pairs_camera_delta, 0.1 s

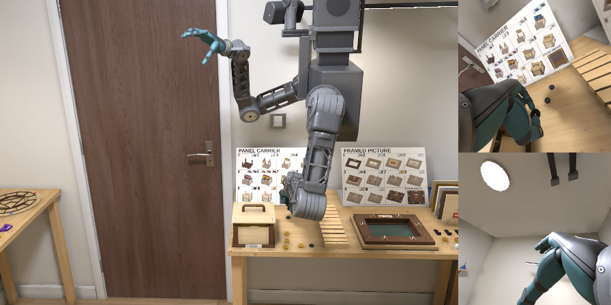R -121 -382 1490, -60 59 -54, -51 -81 -31, 96, tips 15 -12 123, 21 106 124, 4 106 125, -13 107 122. L 275 262 1861, 2 93 36, 19 35 -92, 7, tips 18 -31 107, 18 -61 108, 6 -45 64, -10 -42 57. Base. Camera 992, -3 -94 -35

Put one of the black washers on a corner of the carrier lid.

R: thumb thumb_x=+0 thumb_y=+0 thumb_z=+0 | L: position x=-24 y=-35 z=-27 rotation rx=-0.1 ry=+0.1 rz=+0.0 grip=-7 thumb thumb_x=-1 thumb_y=-2 thumb_z=-2 index index_x=+1 index_y=+5 index_z=-2 middle middle_x=+0 middle_y=+0 middle_z=+0 ring ring_x=+0 ring_y=+0 ring_z=+0 | base forward=+0 left=+0 turn_left=+0.0
